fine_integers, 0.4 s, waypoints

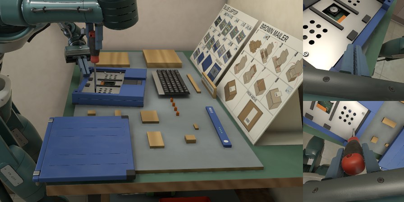R 294 -89 206, 0 1 -100, 47 -88 0, 33. L 283 107 49, 14 -82 -56, -99 -16 0, 3. Base. Camera 151 -1304 506, 25 90 -37, 97 -25 3
29442,-8925,20570,-30430,-7655,-93,3299,28265,10720,4895,17861,-15185,9502,316,0,0,0

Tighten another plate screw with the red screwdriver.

29438,-8869,20158,-30437,-7648,-91,1830,28283,10934,4306,17984,-15244,9310,658,6,5,0
